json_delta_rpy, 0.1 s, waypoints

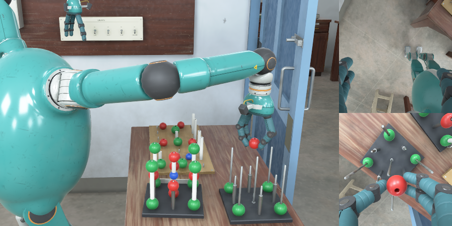R 393 -599 193, -1 0 -100, -17 99 0, 23, tips 0 -20 145, 12 20 146, -12 20 147. L 294 326 389, 0 0 -100, 0 -100 0, 126, tips 0 75 145, 12 -74 147, -12 -74 147. Base. Camera -439 -1275 657, 58 74 -34, 79 -61 1

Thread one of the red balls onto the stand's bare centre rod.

{"right": {"position": {"x": -0.6, "y": -14.8, "z": 0.0}, "rotation": {"roll": -0.4, "pitch": -0.2, "yaw": 0.7}, "grip": 0.07, "thumb": {"thumb_x": 0.0, "thumb_y": 7.5, "thumb_z": -2.3}, "index": {"index_x": 0.0, "index_y": -5.3, "index_z": -1.3}, "middle": {"middle_x": 0.0, "middle_y": -6.5, "middle_z": -2.0}}, "left": {"position": {"x": 0.0, "y": 0.2, "z": 0.7}}, "base": {"forward": 0.0, "left": 0.2, "turn_left": 0.0}}
